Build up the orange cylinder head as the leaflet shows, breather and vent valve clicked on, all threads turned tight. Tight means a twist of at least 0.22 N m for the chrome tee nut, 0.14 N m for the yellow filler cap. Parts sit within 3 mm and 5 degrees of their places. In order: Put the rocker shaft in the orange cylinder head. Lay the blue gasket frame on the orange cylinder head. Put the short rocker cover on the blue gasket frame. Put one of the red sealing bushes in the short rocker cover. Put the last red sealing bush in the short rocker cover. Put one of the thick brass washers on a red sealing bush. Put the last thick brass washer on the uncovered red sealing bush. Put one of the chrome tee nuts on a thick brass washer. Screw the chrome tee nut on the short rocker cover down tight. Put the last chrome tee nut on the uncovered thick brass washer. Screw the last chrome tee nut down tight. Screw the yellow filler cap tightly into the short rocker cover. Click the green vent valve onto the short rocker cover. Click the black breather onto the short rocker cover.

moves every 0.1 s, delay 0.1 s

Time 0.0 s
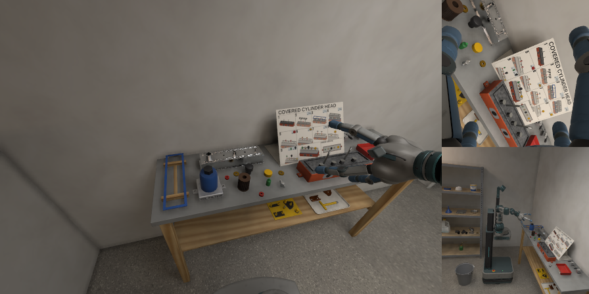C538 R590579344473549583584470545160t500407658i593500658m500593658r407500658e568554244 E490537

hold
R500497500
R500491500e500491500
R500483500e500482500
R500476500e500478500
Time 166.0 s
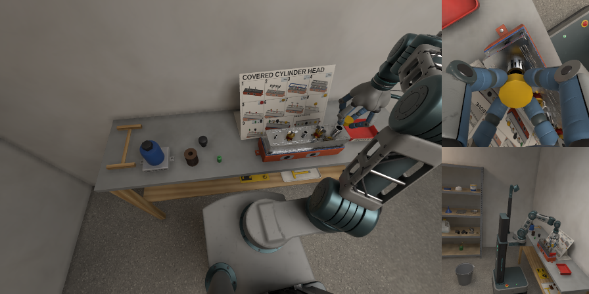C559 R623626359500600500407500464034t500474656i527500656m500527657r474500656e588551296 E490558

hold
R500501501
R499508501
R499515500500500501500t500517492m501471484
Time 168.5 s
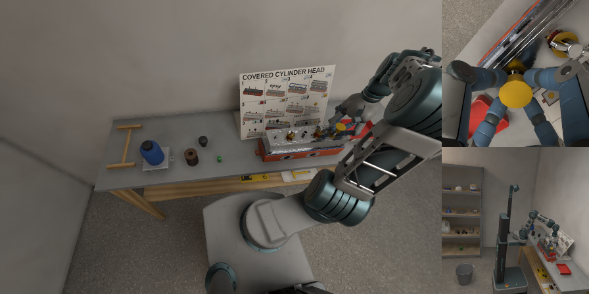C559 R623638358500600502497498600034t500474656i527500656m500527657r473500656e587550299 E490558

R498499500500554500500
R499499500500554501500
R499499500500554501500e497500502
R499499500500554500500
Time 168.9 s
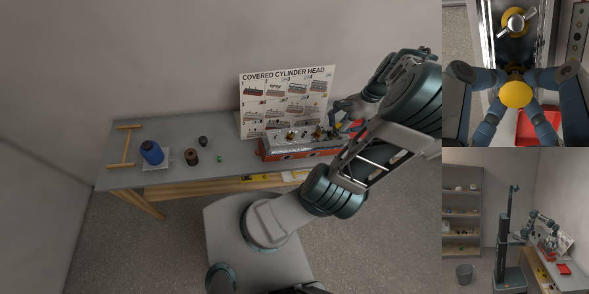C559 R622638358500600501569499572034t500474656i527500656m500527657r474500656e584549301 E490558

R499499500500554500500
R499499501500554500500
R499499501500554500500
R499499501500554499500e496499504
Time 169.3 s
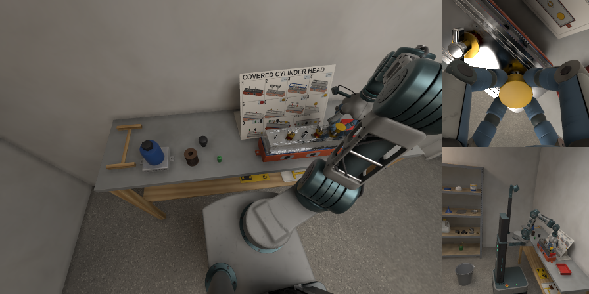C559 R622638359501600500600499500034t500474656i527500656m500527657r474500656e582549303 E490558

R499499501500554499500
R500499501500554500500
R500499501500555500500
R500499500500555500500
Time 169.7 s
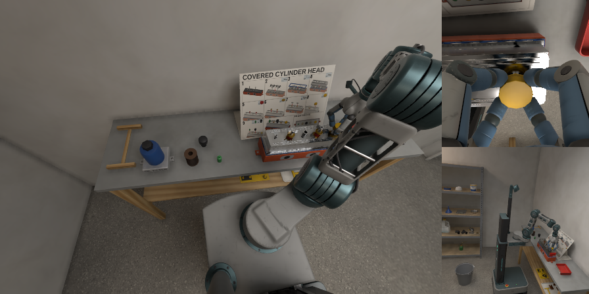C559 R622638359501600499570499428034t500474656i527500656m500527657r473500656e581549305 E490558

R500499500500554499500
R500499500500552499500
R500499500500539500500e498500502
R500499500500525500500
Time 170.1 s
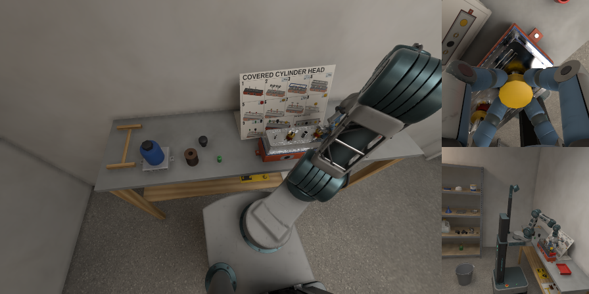C559 R622638359500600499500499400034t500474656i527500657m500527657r474500656e578548308 E490558

R500499500500512500500m501470483
hold
hold
Rt500513495i480500491m500477488r519500491
Rt500504499i493500498m500492497r507500498
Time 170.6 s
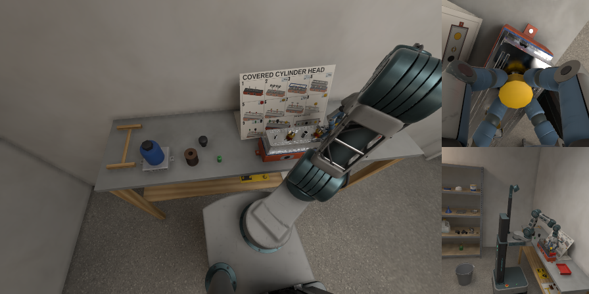C559 R622638359500600499485499401034t500474656i527500657m500527657r474500656e578548308 E490558

Rt500499500i501500500m500501500r499500500
R500499500t500497500i503500500m500503500r497500500
Rt500496500i504500500m500504500r496500500
hold
hold
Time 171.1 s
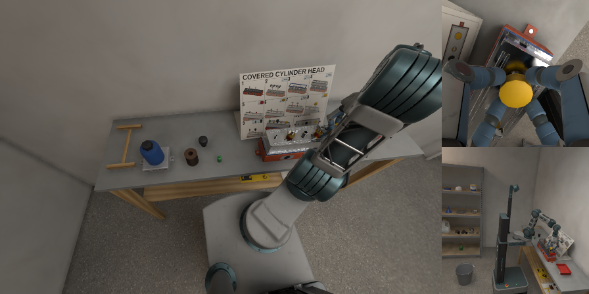C559 R622638359500600499485499401041t500470657i531500657m500531657r470500657e578548308 E490558

Rt500498500i502500500m500502500r498500500
Rt500498500m500502500r497500500
hold
R500500500500498500500t500498500i501500500
R500500500500489500500
R500500500500478500500
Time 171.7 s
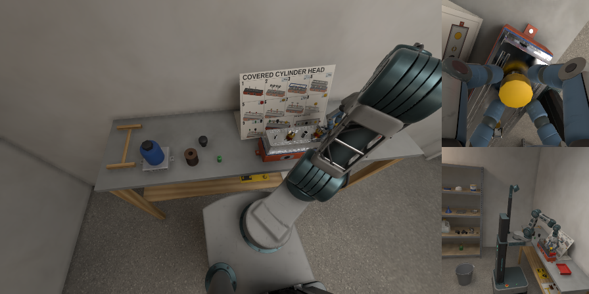C559 R622638359500600499486499401048t500466657i534500657m500534657r466500657e578548308 E490558

R500500500500464500500
R500500500500452501500
R500499500500447501500
R500499500500446501500
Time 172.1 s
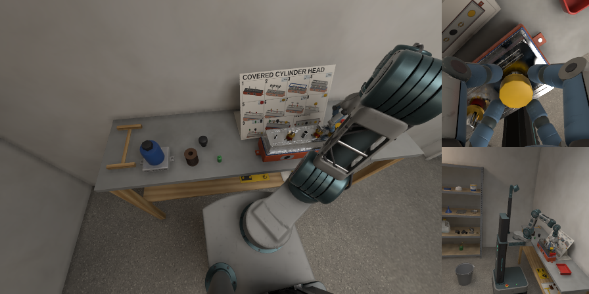C559 R623638359500600498535498406049t500465657i534500657m500534657r466500657e579548307 E490558

R500500500500446501500e508501493
R500500500500446501500
R500500499500446501500
R499500500500446501500
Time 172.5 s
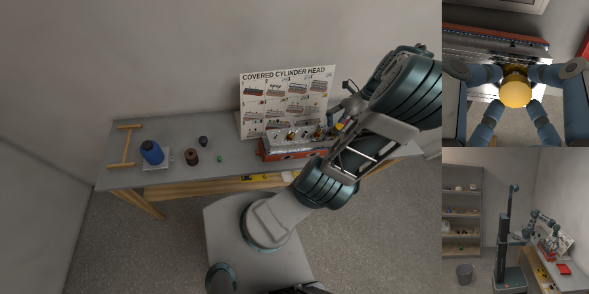C559 R623638359500600499592499460049t500465657i534500657m500534657r466500657e582549305 E490558

R500500500500446501500
R500500500500446501500
R500500500500446501500
R500500500500445500500e507502494
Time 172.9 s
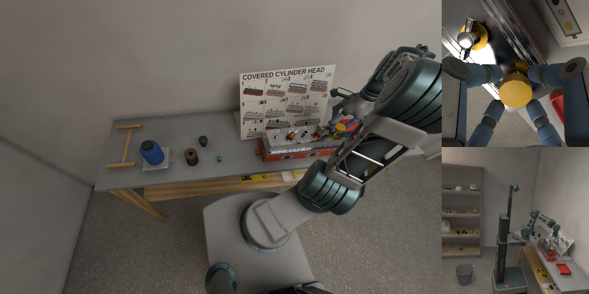C559 R622638359500600499593501538049t500465657i534500657m500534657r466500657e584549303 E490558

R500500500500445500500
R500500500500446501500
R500500501500446501500
R500500501500449501500
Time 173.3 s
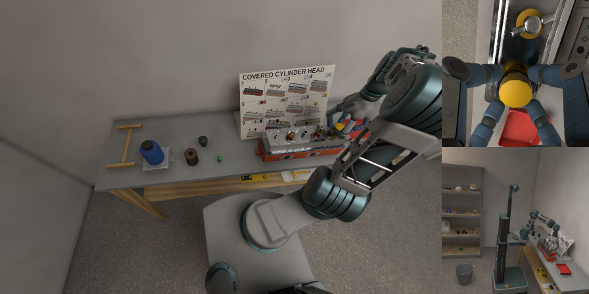C559 R622638359500600499537501593049t500465657i534500657m500534657r466500657e586550301 E490558

R500499499500464500500
R499500500500480500500
R500500500500491500500
hold
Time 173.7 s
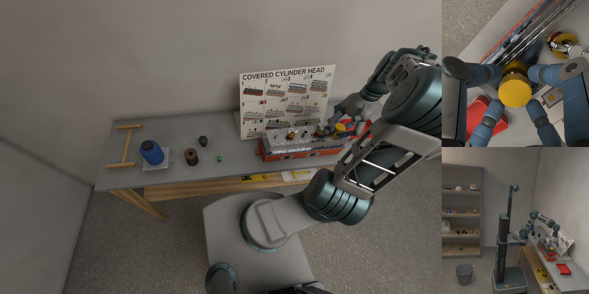C559 R622638359500600499482501598049t500465657i534500657m500534657r466500657e587550301 E490558

hold
hold
Rt500504500i495500500m500495500r505500500
Rt500510500i489500500m500490500r511500500
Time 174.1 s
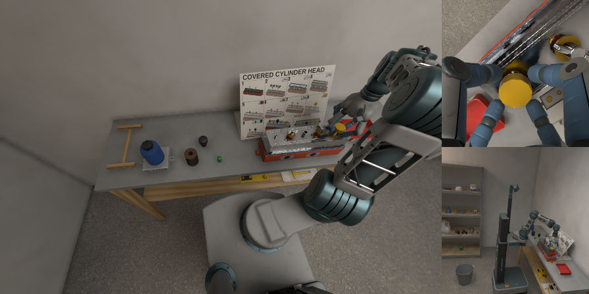C559 R623638359500600499480501598049t500465657i534500657m500534657r466500657e587550300 E490558

Rt500510500i490500500
Rt500503499i493500498m500493498r506500498
Rt500509495i483500491m500483491r516500491
Rt500514492i475500486m500475486r524500486
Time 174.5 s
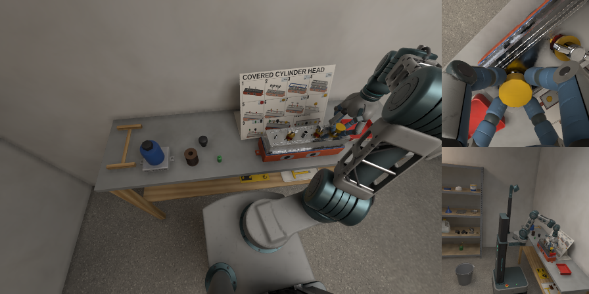C559 R623637359500600499480501598038t500471657i528500658m500528658r472500658e587550300 E490558

Rm500476488r523500488
Ri476500487m500476487r524500488
Rt500516493i473500486m500473486r526500487
Rr526500486
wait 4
R499498500
R499497500
hold
hold
R500498500500516500500
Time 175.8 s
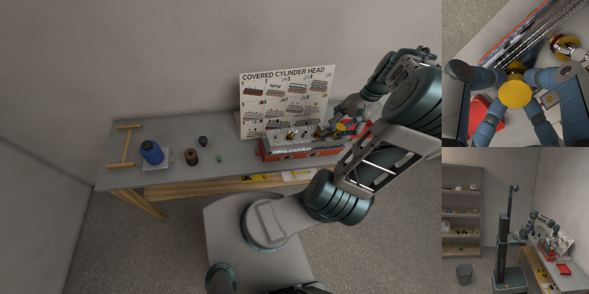C559 R622638359500600499480501598035t500473656i527500657m500527657r473500656e587550300 E490558

R500498500500532500500
R500498500500544499500
R500498500500551499500e498499501
R499498500500554499500
